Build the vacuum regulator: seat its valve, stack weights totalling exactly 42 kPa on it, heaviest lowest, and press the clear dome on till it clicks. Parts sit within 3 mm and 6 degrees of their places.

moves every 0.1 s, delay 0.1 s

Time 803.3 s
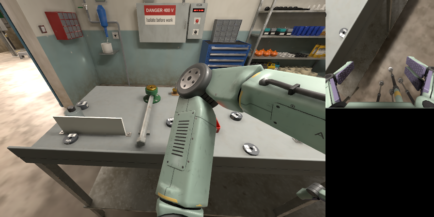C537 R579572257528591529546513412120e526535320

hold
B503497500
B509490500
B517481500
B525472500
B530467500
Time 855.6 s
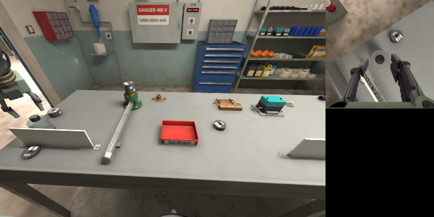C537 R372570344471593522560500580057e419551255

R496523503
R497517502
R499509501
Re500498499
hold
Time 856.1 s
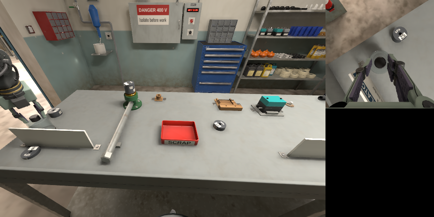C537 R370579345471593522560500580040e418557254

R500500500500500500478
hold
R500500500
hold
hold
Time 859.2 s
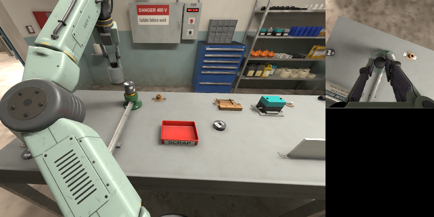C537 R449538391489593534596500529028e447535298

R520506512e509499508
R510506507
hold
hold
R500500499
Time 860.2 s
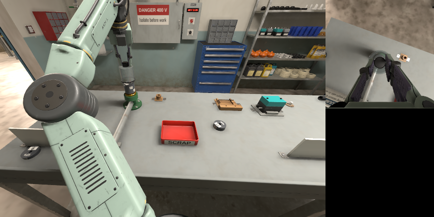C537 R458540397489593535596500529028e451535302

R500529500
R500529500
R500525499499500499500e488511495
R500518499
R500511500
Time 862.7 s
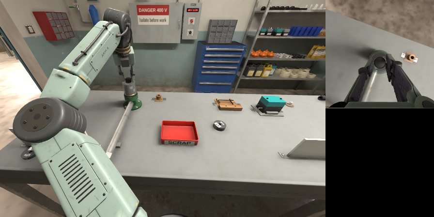C537 R458560397490593535596500529035e441547300

R500499500500500500527
R501491497
R502482493e504488496
R504477486
R506477480
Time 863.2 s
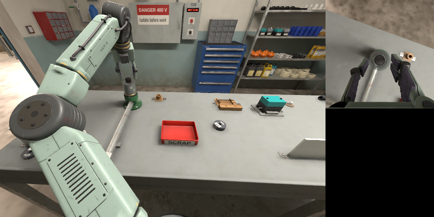C537 R459554395490593535596500529062e442544299

R508480475
R509484472
R508487473
R507490478e494493486
R505495487
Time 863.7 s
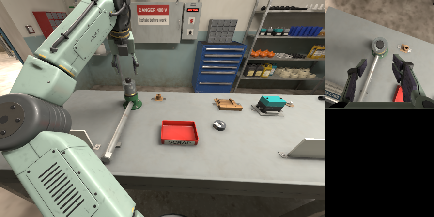C537 R463545381489593535596500529066e439540292

hold
hold
hold
hold
hold
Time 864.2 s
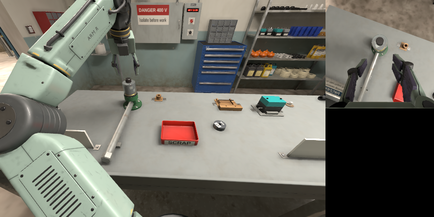C537 R464544379490593535596500529066e438538290

hold
hold
hold
hold
hold
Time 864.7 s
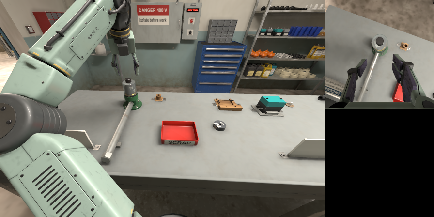C537 R464544379490593535596500529066e438538290

done
